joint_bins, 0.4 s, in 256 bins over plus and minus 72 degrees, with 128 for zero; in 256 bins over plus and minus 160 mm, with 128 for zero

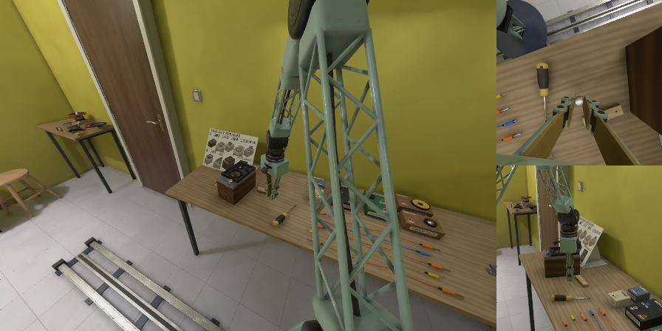R joints 20 33 119 0 27 -122, 650 -223 84, 2 -1 -100, 97 22 1, 21. Torso joints 31. Base. Head -24 32. Camera 62 175 722, 77 -34 -54, -40 -92 0

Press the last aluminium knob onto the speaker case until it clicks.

117 120 119 129 142 130 15 128 128 128 128 128 128
